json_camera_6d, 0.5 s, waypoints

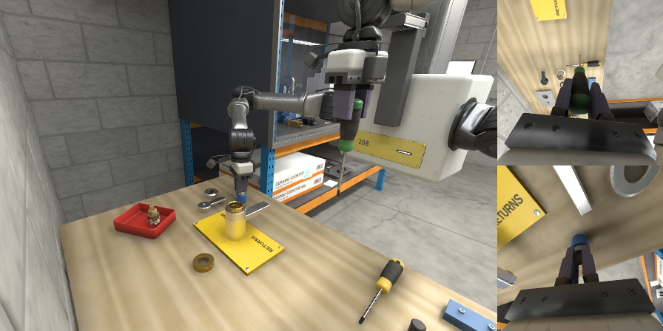R -27 77 823, -2 93 36, -35 -34 87, 10. L 193 -103 446, 0 94 35, 90 -16 42, 28. Base. Camera 426, 2 -93 -36
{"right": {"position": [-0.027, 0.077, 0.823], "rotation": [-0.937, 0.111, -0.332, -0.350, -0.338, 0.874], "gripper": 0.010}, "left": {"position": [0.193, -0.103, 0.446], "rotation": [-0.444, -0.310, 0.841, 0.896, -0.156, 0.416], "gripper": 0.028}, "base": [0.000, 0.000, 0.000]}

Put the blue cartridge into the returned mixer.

{"right": {"position": [-0.027, 0.057, 0.813], "rotation": [-0.935, 0.113, -0.336, -0.354, -0.338, 0.872], "gripper": 0.000}, "left": {"position": [0.193, -0.104, 0.447], "rotation": [-0.444, -0.310, 0.841, 0.896, -0.156, 0.416], "gripper": 0.000}, "base": [0.000, 0.000, 0.000]}
